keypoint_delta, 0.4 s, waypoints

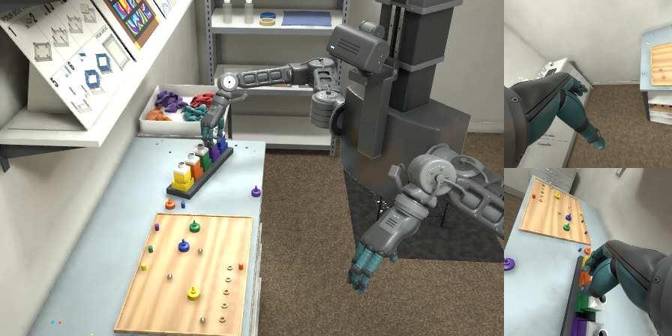R -141 936 1644, 0 100 0, -59 0 -81, 28, tips 15 25 125, 24 68 125, 7 68 126, -10 40 66. L 244 725 754, -1 100 0, 81 1 58, 96, tips 15 12 123, 21 -106 124, 4 -106 125, -13 -107 122. Base. Camera 1103, 0 54 84, 100 0 0

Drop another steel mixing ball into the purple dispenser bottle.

R501510400499500505497500495t500500500i500500500m500500500r500501500 L500500499500499501500501501 B500500500
